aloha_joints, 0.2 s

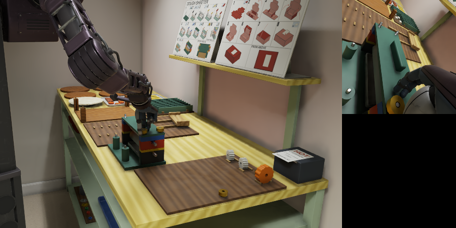R joints -22 55 -16 119 37 -39 5, 321 -231 137, 0 0 -100, 86 50 0, 42, tips 12 12 104, 20 67 106, 5 67 105, -8 34 55, -18 33 50. Torso joints 930. Base. Camera -362 -1057 486, 68 69 -26, 72 -70 3
[-0.384, 0.957, -0.281, 2.073, 0.643, -0.681, 0.085, 0.52, 0.012, 0.012, 0.104, 0.020, 0.067, 0.106, 0.005, 0.067, 0.105, -0.008, 0.034, 0.055, -0.018, 0.033, 0.050, 0.930, 0.000, 0.000, 0.000]

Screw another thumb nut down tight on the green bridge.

[-0.379, 0.958, -0.284, 2.072, 0.649, -0.685, 0.085, 0.40, 0.012, 0.017, 0.104, 0.020, 0.061, 0.106, 0.005, 0.062, 0.105, -0.009, 0.033, 0.055, -0.018, 0.033, 0.049, 0.930, 0.000, 0.000, 0.000]
